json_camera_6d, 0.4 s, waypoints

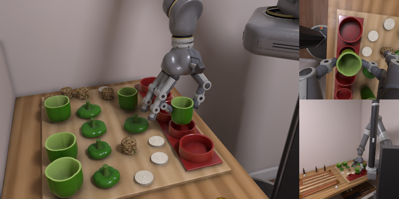R 95 19 878, 3 93 37, -94 16 -31, 62, tips 0 -44 170, 30 106 170, 0 41 170, -30 106 170. Base. Camera 569, -1 -87 -50
{"arm": {"position": [0.095, 0.019, 0.878], "rotation": [0.349, 0.340, -0.873, -0.936, 0.160, -0.312], "gripper": 0.062, "thumb": [0.000, -0.044, 0.170], "index": [0.030, 0.106, 0.170], "middle": [0.000, 0.041, 0.170], "ring": [-0.030, 0.106, 0.170]}, "base": [0.000, 0.000, 0.000]}

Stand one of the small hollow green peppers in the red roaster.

{"arm": {"position": [0.097, 0.049, 0.893], "rotation": [0.350, 0.342, -0.872, -0.936, 0.158, -0.314], "gripper": 0.047, "thumb": [0.000, -0.042, 0.170], "index": [0.030, 0.105, 0.171], "middle": [0.000, 0.036, 0.169], "ring": [-0.030, 0.105, 0.171]}, "base": [0.001, 0.000, 0.001]}
